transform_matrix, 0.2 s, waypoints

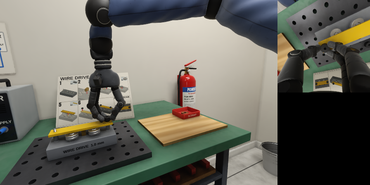R 598 -576 95, 0 0 -100, 100 3 0, 17, tips 0 -19 175, 15 20 177, -15 20 178. Base. Camera 408 -115 266, 14 -97 -18, -99 -13 -6
matrix: -0.028 1.000 0.005 0.598 1.000 0.028 -0.001 -0.576 -0.001 0.005 -1.000 0.095; gripper: 0.017; thumb: 0.000 -0.019 0.175; index: 0.015 0.020 0.177; middle: -0.015 0.020 0.178
base: 0.000 0.000 0.000

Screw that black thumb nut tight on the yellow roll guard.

matrix: 0.359 0.933 0.002 0.598 0.933 -0.359 0.004 -0.575 0.004 0.000 -1.000 0.096; gripper: 0.003; thumb: 0.000 -0.008 0.170; index: 0.015 0.011 0.173; middle: -0.015 0.010 0.174
